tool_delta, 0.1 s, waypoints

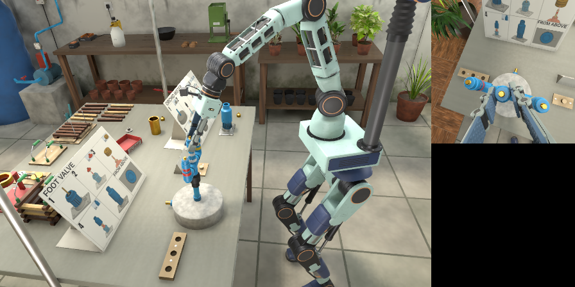R -122 591 884, -42 90 -15, -35 -1 94, 27. Base. Camera 915, -4 56 83, 100 6 0

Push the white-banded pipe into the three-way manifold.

R494499508502498500491
